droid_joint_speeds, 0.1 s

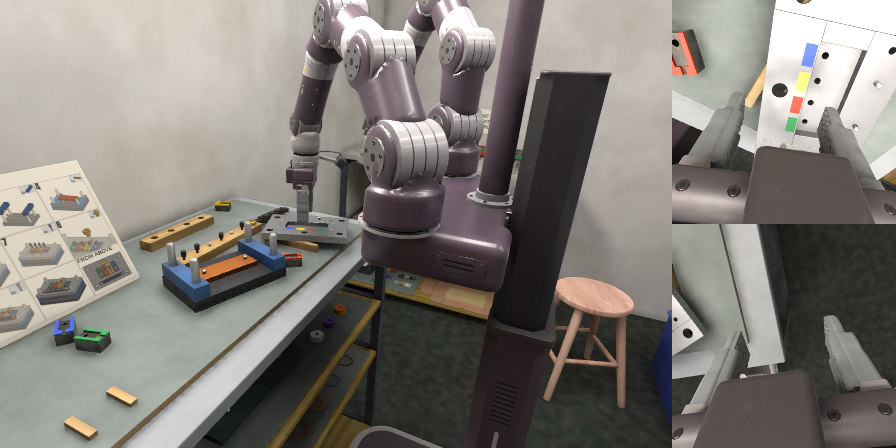R joints 42 -3 34 115 29 25 -68, 337 -376 196, 29 1 -96, 0 -100 -1, 70. L joints -39 36 17 94 -1 34 62, 385 -76 104, 0 1 -100, 38 -93 0, 68. Torso joints 773. Base. Camera -111 785 462, 40 -84 -36, -90 -44 3

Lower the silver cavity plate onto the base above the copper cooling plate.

[0.00, 0.00, 0.00, 0.00, 0.00, 0.00, 0.01, 0.26, 0.01, 0.15, 0.04, -0.09, 0.00, -0.10, -0.01, 0.28, 0.000, 0.000, 0.000, 0.00]
